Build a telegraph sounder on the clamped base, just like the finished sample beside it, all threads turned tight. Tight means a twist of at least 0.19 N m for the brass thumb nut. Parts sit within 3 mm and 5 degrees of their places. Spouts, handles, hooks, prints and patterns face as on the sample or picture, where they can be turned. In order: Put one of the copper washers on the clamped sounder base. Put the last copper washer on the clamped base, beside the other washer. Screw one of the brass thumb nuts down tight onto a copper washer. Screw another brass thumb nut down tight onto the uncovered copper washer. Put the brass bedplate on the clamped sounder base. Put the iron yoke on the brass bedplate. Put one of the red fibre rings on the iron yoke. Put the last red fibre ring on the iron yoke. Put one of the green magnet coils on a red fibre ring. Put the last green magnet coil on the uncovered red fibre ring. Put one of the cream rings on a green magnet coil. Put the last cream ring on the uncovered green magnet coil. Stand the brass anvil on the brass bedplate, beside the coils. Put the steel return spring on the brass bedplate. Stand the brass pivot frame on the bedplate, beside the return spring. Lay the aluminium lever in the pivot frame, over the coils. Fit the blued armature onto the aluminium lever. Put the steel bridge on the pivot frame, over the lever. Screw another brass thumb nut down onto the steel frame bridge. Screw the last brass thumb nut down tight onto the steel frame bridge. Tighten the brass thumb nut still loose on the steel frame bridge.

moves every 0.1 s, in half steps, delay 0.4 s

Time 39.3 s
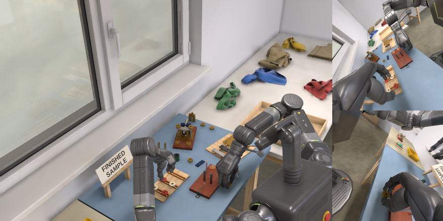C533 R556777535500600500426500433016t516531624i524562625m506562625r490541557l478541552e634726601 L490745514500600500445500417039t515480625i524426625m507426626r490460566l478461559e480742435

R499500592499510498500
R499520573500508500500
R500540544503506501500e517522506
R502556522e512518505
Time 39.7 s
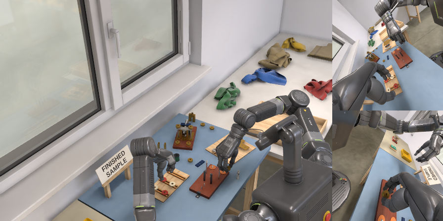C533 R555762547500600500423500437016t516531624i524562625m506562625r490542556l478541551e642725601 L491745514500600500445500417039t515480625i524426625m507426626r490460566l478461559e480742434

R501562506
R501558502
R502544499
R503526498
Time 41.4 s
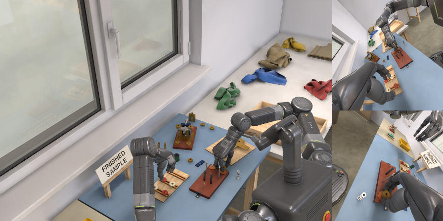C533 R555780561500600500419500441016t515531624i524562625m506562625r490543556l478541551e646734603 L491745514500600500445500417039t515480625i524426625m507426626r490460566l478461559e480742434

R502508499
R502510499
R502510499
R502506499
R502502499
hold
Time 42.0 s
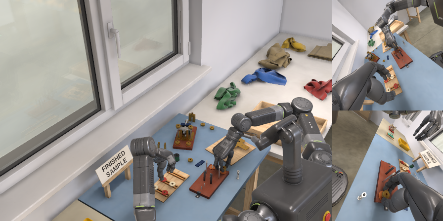C533 R555782561500600499419499441016t515531624i524562625m506562625r490543556l478541551e646735603 L491745514500600500445500417039t515480625i524426625m507426626r490460566l478461559e480742434

R503500501
hold
Rt501515496i498492498m500492497
Rt500505499i499497499m500497499
R502498499500504500500t500501500i500499500m500499500
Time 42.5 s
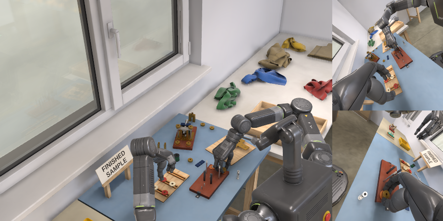C533 R555783561500600500419499441016t515531624i524562625m506562625r490543556l478541551e646736603 L491745514500600500445500417039t515480625i524426625m507426626r490460566l478461559e480742434

R502498499500516500500t500501500i500499500m500499500
R503498501500532500500m500499500
R503498501500554500500e515468494
R503498501500572500500
R503498501500580500500t500503499i500498499m500498499
R502500499500584500500e476480495
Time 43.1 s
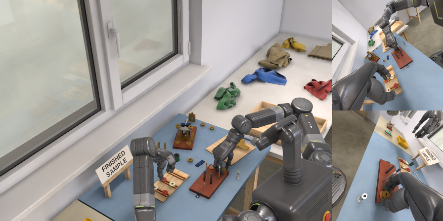C533 R555783561500600499413500451019t515529625i524563625m506563626r490543556l478541551e647734603 L491745514500600500445500417039t515480625i524426625m507426626r490460566l478461559e480742434

R502498499500588500500t500503499m500497499 Le501496497
R502498499500596500500i499497499m500497499
R502496499501604502500t501504499m500497499
R502498499501612502500m500497499e387460470
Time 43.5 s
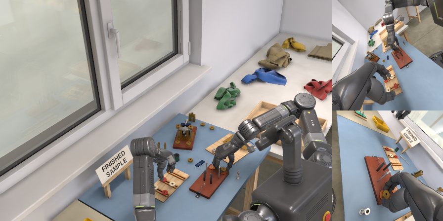C533 R555783560500600500401500512019t514529624i525563625m506563626r490543556l478541551e647727601 L491745514500600500445500417039t515480625i524426625m507426626r490460566l478461559e480743435

R500498500500614500500t501505499i499497499
R501498502500616500500i499499500r500497510l501498508e386466454
R502498499500616500500t502509498i499498500m501496498r500498508l501498506e396448434
R502496499502600499500t501505499i500499500m500498499r500500501l500500501e422442435
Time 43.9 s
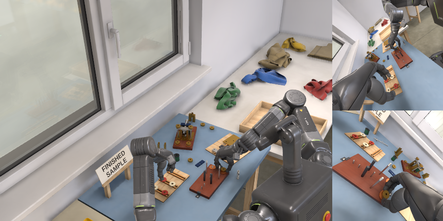C533 R555783561499600500428500569019t514529624i524563625m506563626r490543556l478541551e629720598 L491745514500600500445500417039t515480625i524426625m507426626r490460566l478461559e480742434

R502496499500570500500t501500500i501500500m500501500r500503495l499503496e452454447
R503500501t501499500i500501499m499501500r500502494l499502497e483470471
R503502501497496499500t501498500i500502500m500502500r500501496
R503502501499474498500t501498500i500503500m500502500r500500498l500500499
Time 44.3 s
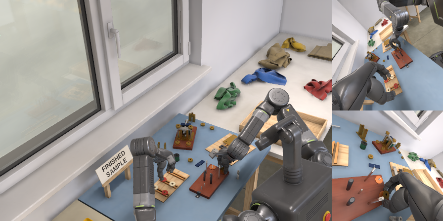C533 R555783560499600501498499600019t513529624i524563625m506562625r490541562l479540556e609711586 L490745514500600500445500417039t515480625i524426625m507426626r490460566l478461559e480742434

R503502501500466500500t500497500i500503500m500503500r500500499
R503500501500450500500t500498500
R503500498498420501500l501500499
R503498498498400501500t501501500m500503500r500499502l501498502
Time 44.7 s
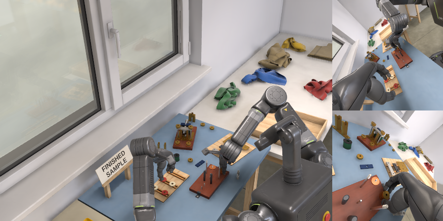C533 R555784561500600501503499600023t514526624i524565625m506564625r490543556l478542553e608707584 L491745514500600500445500417039t515480625i524426625m507426626r490460566l478461559e480742434

R504498500500392500500i500501501m500502500r500498506l501499502
R503498501500390500500m501501500r499500505l501498505
R503498501500392500500r500499503e605546535
R502498499498400501500r500500502l500499504
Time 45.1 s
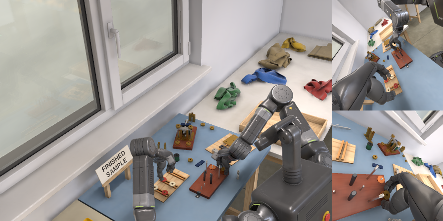C533 R554784560500600500453500588027t514525624i524567625m506567625r490542556l478541552e620710591 L490745514500600500445500417039t515480625i524426625m507426626r490460566l478461559e480742434

R502496499498410501500r500500502l500500502
R503498501498418501500r500500502l500500502e547530509
R501498502498422501500r500500502
R500498500498424501500r500500502
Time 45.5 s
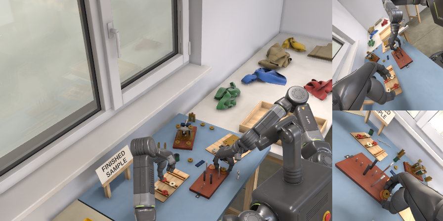C533 R555784561501600500405500531027t515525624i524568626m507568625r490541562l479539558e641719599 L491745514500600500445500417039t515480625i524426625m507426626r490460566l478461559e480742434

R500498500499424503500t500501500i499498500m500498500r500499502e499566517
R500498500499436503500i499499500m500499500
R503500501500454500500t501510498i499495499m500495499r500500499l500500499
R503496498500482500500t500503500i500496500m500496500r500500501l501500500
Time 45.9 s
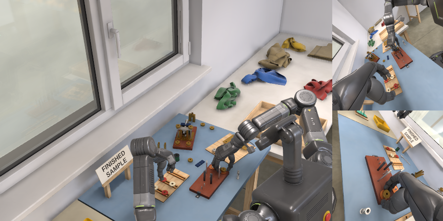C533 R555784561501600500403501475027t515525624i524568626m507568625r490541565l478539559e648725601 L491745514500600500445500417039t515480625i524426625m507426626r490460566l478461559e480742434

R503498498500514500500t501505499i500497499m500497499r499500500
R503498498500544500500t502516495i499493497m499494497r500500498l500500498
R502498499500566500500t503523491i499489496m499491495r500500497l500500497
R502498499501578502500t503521493i499490497m499492496r500500497
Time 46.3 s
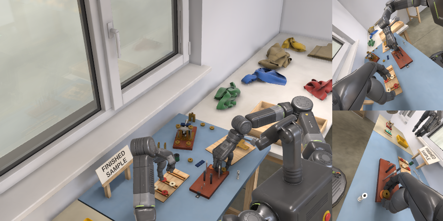C533 R554784561500600499417500445021t515529624i523564625m507564625r490540565l479539559e646733603 L491745514500600500445500417039t515480625i524426625m507426626r490460566l478461559e480742434

R502496499501582502500i498489497m500491497r500500497l501501497e483474494
R500496500500586500500r500500497
R500496500500592500500t503517494i498490497m500492497r500500497l501501498
R500496500500600500500t503516495i499491497m500493497r500501497l500500498
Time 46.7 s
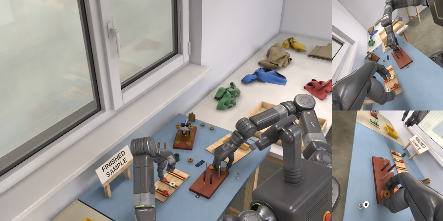C533 R555784561500600499401500483016t514532623i524563625m506563624r490540563l479539557e648728601 L491745514500600500445500417039t515480625i524426625m507426626r490460566l478461559e480742434

R500496500500608500500t503514496i499493498m500495498l500500498e396456473
R500496500500614500500t503513496r500501498l500500498
R501498502502616499500t503512497i498494499m500496499r500501498l500501498
R501498502502616499500i499495499m500497499e389468447
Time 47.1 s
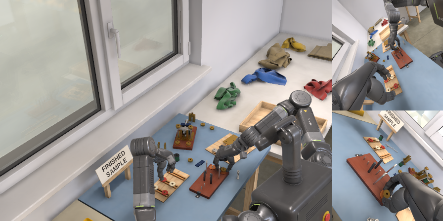C533 R555784560500600499416500555017t514531624i524563625m506562624r490541559l479540553e637722600 L491745514500600500445500417039t515480625i524426625m507426626r490460566l478461559e480742434

R501496502502610499500t502508498i499497499m500498499e409446433
R503496501502584499500t501503499i500499499m500499499r500500501l500499501e440454445
R503496501500550500500t501500500i500501500m500501500
R503498501499508498500t501500500i500502500m500501500
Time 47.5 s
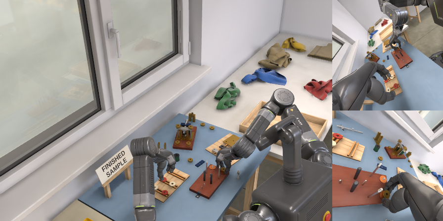C533 R555784560499600500473500596018t514530624i523562625m506562625r490542557l478541551e614715591 L490745514500600500445500417039t515480625i524426625m507426626r490460566l478461559e480742434

R503498501499472498500t501499500i500503500m500502500
R503498501498432501500t501499500m500503500
R503500501498402501500t500499499e577508540
R504500500500386500500
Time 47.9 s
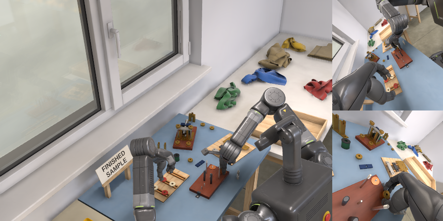C533 R554784561500600501508499600021t514527624i524564625m506564625r490541558l478540552e607710584 L490745514500600500445500417039t515480625i524426625m507426626r490460566l478461559e480742434

R504498500500384500500e613530549
R503500498500384500500
R503500498500390500500e607538532
R503498498498400501500i500501500r500500502l501500502e589528517
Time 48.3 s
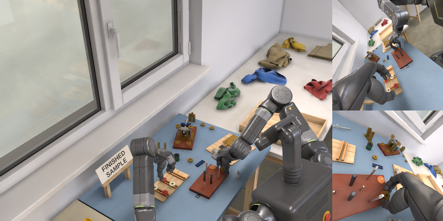C533 R554784561499600500451500587025t515526624i524566625m506566625r490541558l478540552e621711592 L491745514500600500445500417039t515480625i524426625m507426626r490460566l478461559e480742434

R503498501498412501500t501500501m500501501l501499504
R503498501498418501500i500502501r500499506l500499503
R502498499498422501500
R500498500498424501500i500501500m500501500r500499505l500500502
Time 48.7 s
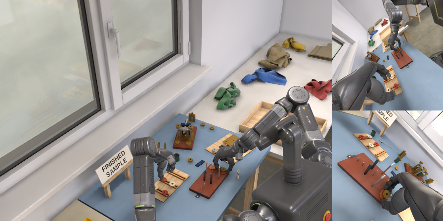C533 R555784561500600500402500520025t514526623i524566625m506567625r490541559l479540553e642718598 L491745514500600500445500417039t515480625i524426625m507426626r490460566l478461559e480742434

R500498500498428501500t500503500i500496500m500497500l501500504e496560516
R502498499499440503500i500497499m500498499
R504498500501454502500t501513497i499493499m500493498r499500499l500501500
R502498499500474500500t500501500i500499500m500499500r499500500l500500501
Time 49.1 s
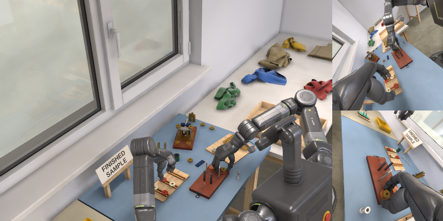C533 R555784561500600500404500472027t515526624i524568626m506568626r491540564l478539556e648725601 L491745514500600500445500417039t515480625i524426625m507426626r490460566l478461559e480742434

R502498499500492500500t500509498i499495499m500496499r500500499l500500499
R502498499t501518494i499490497m499492497r500500497l500500497
Rt501522492m499491496l501500497
Rt501519494i499490497r500500497l501501497
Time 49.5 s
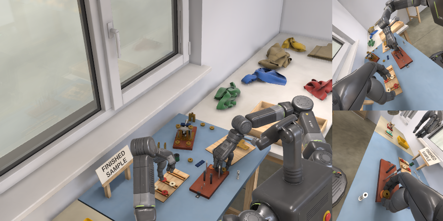C533 R555784561500600499419499441020t516529624i523564625m506564625r490540565l479539559e646733603 L491745514500600500445500417039t515480625i524426625m507426626r490460566l478461559e480741434

Rt500516495m500493498r500500497l501501498
R502498499500502500500t500514496i499492498l500500498
R502498499500514500500t500513496m500495498r500500497l500500498
R502498499500532500500t500512496i499494498m500495498l500500498
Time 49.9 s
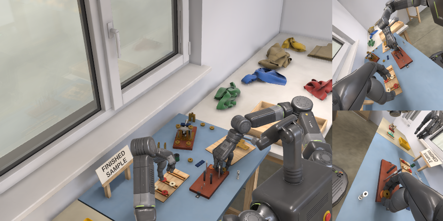C533 R555784561500600499419499442017t516531624i524563625m506563624r490540562l479540556e646733603 L491745514500600500445500417039t515480625i524426625m507426626r490460566l478461559e480741434

R502498499500552500500t500510497i499495498m500496498r500501497l500501498e510458489
R502498499502568499500t501509498i499496499m500497499
R502498499502574499500l500501499
R502498499500578500500t501510498i499495499m500496499r500501499l500501499e483456487
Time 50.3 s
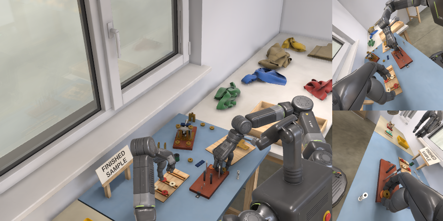C533 R555784561500600499413499451017t515531624i524563625m506563625r490540559l479540553e647732602 L491745514500600500445500417039t515480625i524426625m507426626r490460566l478461559e480741434

R501498502501580502500
R501498502501584502500e449460484
R501498502500596500500t502507498i499496499m500497499r499502499
R501498502500606500500t502505498i499497499m500498499r499502500e401456470
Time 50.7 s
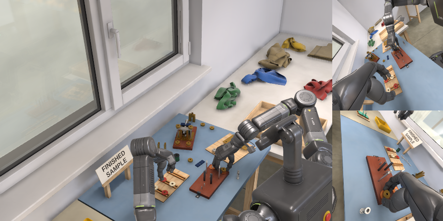C533 R555784560500600500400500499018t514531624i524563625m506563625r490541557l478541551e647721600 L491745514500600500445500417039t515480625i524426625m507426626r490460566l478461559e480742434

R500498500500612500500r500501501l501499501
R501498502501616502500t500505499i499498499m500499500r500500502l501499502e384464450
R501498502501616502500t501510498i499497499m500498499
R503496501500610500500t501509498r500499500l500501500e408488450
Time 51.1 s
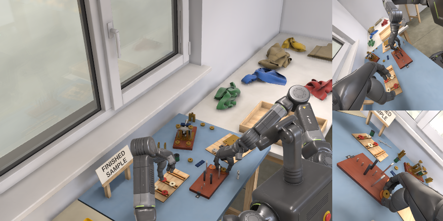C533 R555784560500600500428500569018t515529624i524563625m506563625r490543556l478542551e632713595 L491745514500600500445500417039t515480625i524426625m507426626r490460566l478461559e480742434

R503498501500584500500t501504499i500499500m500499500r500500499l500500499
R503498501500552500500t501499500i500501500m500501500
R503498501499512498500t502499500i500502500m500502500
R503498501499476498500t502498500i500503500m500503500
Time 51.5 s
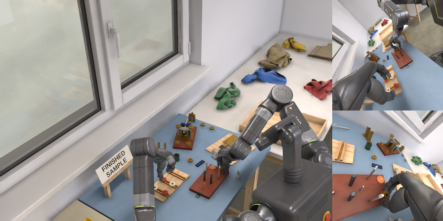C533 R554784560499600501499499600018t514529624i524562625m506563625r490542558l478541552e611708586 L490745514500600500445500417039t515480625i524426625m507426626r490460566l478461559e480742434

R503498501498434501500i500503500m500503500e547498524
R504498500498402501500t501499500
R504498500500388500500
R504500500500384500500e609532550
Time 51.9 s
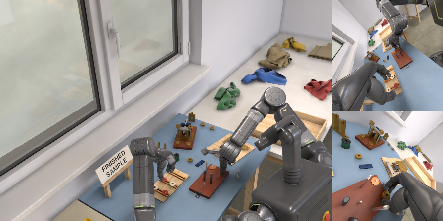C533 R554784561500600501505499600023t514527624i524564625m506565625r490542557l478541552e608708584 L491745514500600500445500417039t515480625i524426625m507426626r490460566l478461559e480742434

R502500499500386500500i500501500m500501500r500499502l501499502
R503498498498388501500r500499504l501497503e611542534
R502498499498400501500l500499505e591528520
R503498501498412501500i500501501
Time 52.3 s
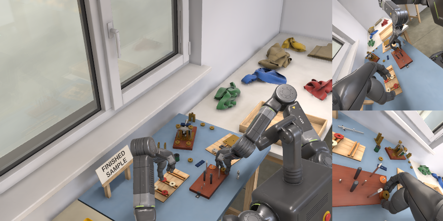C533 R555784561500600500436500577026t515526624i524566625m506566625r490542557l478541552e626711593 L491745514500600500445500417039t515480625i524426625m507426626r490460566l478461559e480742434

R502498499498420501500r500500502l500500502
R502498499498422501500r500500502l500500502
R500496500498424501500m500501501r500500502
R500496500499426503500t500503500i500496500m500499501r500499504l501500502e500564519
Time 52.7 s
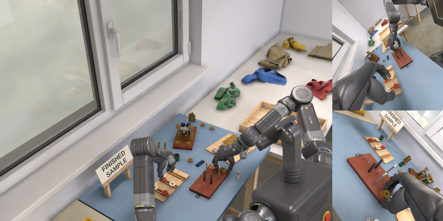C533 R555784561500600500401500514027t515526624i524567625m506567625r490541561l478539556e645717598 L491745514500600500445500417039t515480625i524426625m507426626r490460566l478461559e480742434

R503498501499438503500t500505500i500495499m500496500
R503500501500454500500t500503499i500497499m500498499
R502498499500486500500t501511497i499494498m500494498r500500499l500500499
R502498499500520500500t501514496i499492498m500494498r500500497l500500497
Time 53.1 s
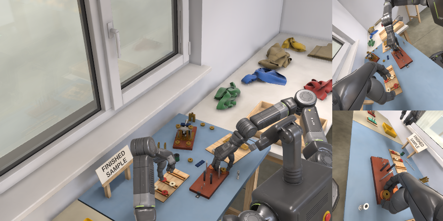C533 R554784560500600499408500461026t515526624i524567626m506568626r490541564l478539559e648726601 L491745514500600500445500417039t515480625i524426625m507426626r490460566l478461559e480742434

R503498498501550502500t500510498i499495499m500496499l501500497e513462490
R502498499503566501500t501511497i499494499r500500497l501501497
R502498499500574500500t502513496i499493498m500496498r500500497
R502498499500576500500i499492498m500494498r500500497l500500498e483448482
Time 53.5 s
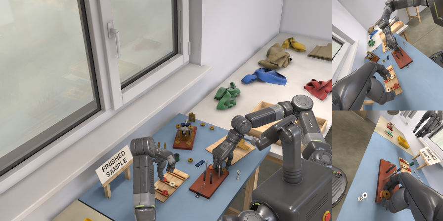C533 R555784561500600499413500450018t515530624i524563625m506563624r490540565l479539558e647730602 L491745514500600500445500417039t515480625i524426625m507426626r490460566l478461559e480742434

R500498500500580500500t502511497i499493498m500495498r500500497l500500498
R500498500500580500500t502510498m500496499l500500498
R500498500500590500500t502509498i499494499r500501497l500501498e430460481
R503498501500602500500t502509498i499496499m500497499l500501498
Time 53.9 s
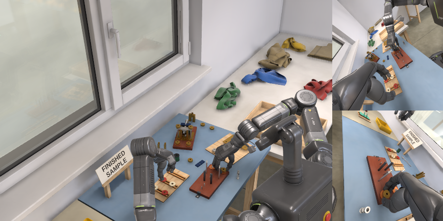C533 R555784561500600499400500498017t515531624i524563625m506563624r490540561l479540555e647720599 L491745514500600500445500417039t515480625i524426625m507426626r490460566l478461559e480742434

R502498499500612500500t502509498m500498499e389454459
R500498500501616502500t502508498r499501499l500501499
R501498502503616501500e390468444
R503498501500614500500t502507498i499497499r500501499
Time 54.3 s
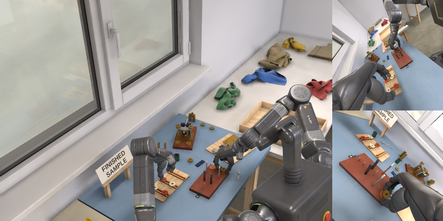C533 R555784561500600500419500558018t515530624i524563626m506563625r490541558l479541552e634711595 L491745514500600500445500417039t515480625i524426625m507426626r490460566l478461559e480742434

R503496501500592500500t501503499i500499500m500499500
R503498501500558500500t500501500i500501500m500501500r500499500l500499500
R503498501499518498500t500499500i500501500m500501500r500499501
R503498501499484498500t501499500i500502500m500502500
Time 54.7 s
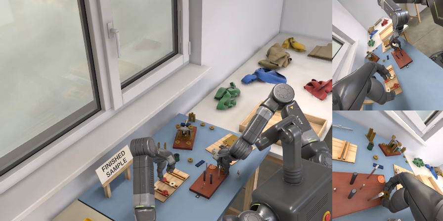C533 R555784560499600500488499599018t515529624i524562625m507563624r490542557l478541551e612705584 L490745514500600500445500417039t515480625i524426625m507426626r490460566l478461559e480742434

R503498501498442501500t501498500i500503500m500503500e540498520
R503498501498408501500t501498500i500503500
R504498500500390500500e594512549
R504500500500384500500
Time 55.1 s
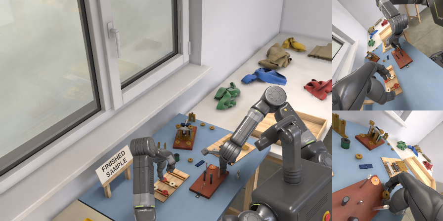C533 R554784561500600501507499600022t514527624i524564625m507564625r490541557l478541551e608706582 L491745514500600500445500417039t515480625i524426625m507426626r490460566l478461559e480742434

R503500498500386500500i500502500m500501500r500500502l501499502
R502500499497388499500r500501504l501499505e611546541
R502498499498398501500i500501500m500501501r500500504e592530522
R502496499498412501500
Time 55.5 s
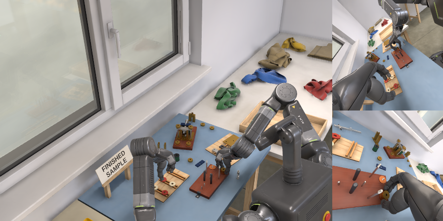C533 R555784561500600500439500579027t515525624i524566625m507567625r490541557l478541551e625708591 L491745514500600500445500417039t515480625i524426625m507426626r490460566l478461559e480742434

R502498499498420501500r500500502l500500502e547520509
R503498501498426501500r500500502
R501498502499428503500l500500502
R500498500499426503500r500500502e503570524
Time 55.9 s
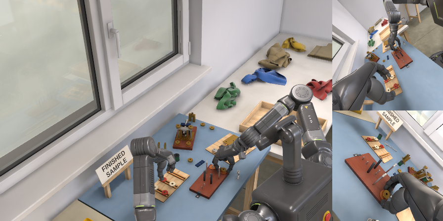C533 R555784560501600500401501517028t515525624i524568625m507568625r490541562l479539556e644715597 L491745514500600500445500417039t515480625i524426625m507426626r490460566l478461559e480742434

R500498500498434501500t500505500i500495500m500495500r500499503l501500502
R503498501500448500500
Rt500502500i500499500m500499500
R503498498500506500500t501508498i499497499m500497498r500500499l500500499
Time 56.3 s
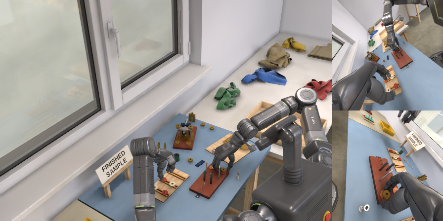C533 R554784560500600499409500459028t515525624i524568625m507568626r490541564l478539558e648724600 L491745514500600500445500417039t515480625i524426625m507426626r490460566l478461559e480742434

R503498498500538500500t501514496i499493498m499493497r500500497l500500497
R503498501500560500500t502517495i499492498m499492497e511456487
R502498499501570502500r500500497l501500497
R502498499501574502500i499492498r500500497e490442480
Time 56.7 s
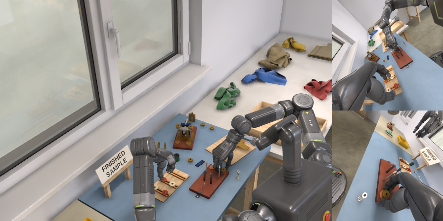C533 R554784561500600499415500447020t515529624i524564625m507564625r490540566l479539559e647729602 L491745514500600500445500417039t515480625i524426625m507426626r490460566l478461559e480742434

R502498499500576500500t502513496i499493498r500500497l501501498
R502498499500578500500t502512496i499494498m500494498r500500497l500500498e459458482
R500498500500586500500t501511497m500495498r500500497l500500498
R500496500500596500500t501510497i499495498l500500498e419458474
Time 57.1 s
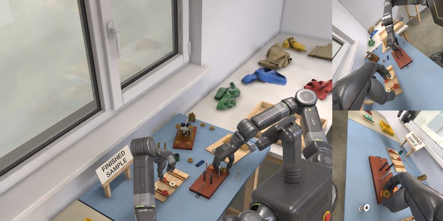C533 R555784561500600500400500492017t515531624i524563625m506563625r491540562l479539556e648719599 L491745514500600500445500417039t515480625i524426625m507426626r490460566l478461559e480742434

R500496500500606500500i499495499r499501498l500501498
R500496500501614502500m500496499e385456452
R501496502501616502500t502512497l500501499
R501496502500616500500t502512497r500501499l500501499e396476443
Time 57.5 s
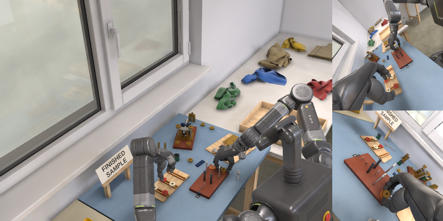C533 R555784561500600499413500550017t515530624i524563625m506562625r491540559l479540553e636711595 L491745514500600500445500417039t515480625i524426625m507426626r490460566l478461559e480742434

R503498501499606498500t502507498i499498499m500498499
R503498501502576499500t500501500i500500499m500500499r500500501l500499500
R503498501500546500500t500499500i500501500m500501500r500499501l500499501
Rt501499500i500502500m500502500
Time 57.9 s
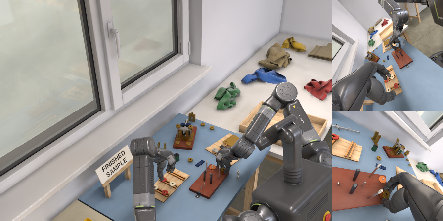C533 R555784561499600500478500597018t514529624i524562625m506562625r490541557l478541551e614704584 L490745514500600500445500417039t515480625i524426625m507426626r490460566l478461559e480742434

R503498498497508499500t501499499i500503500m500502500
R502498499499502498500t501499499i500503500m500503500
Rt501499500
hold
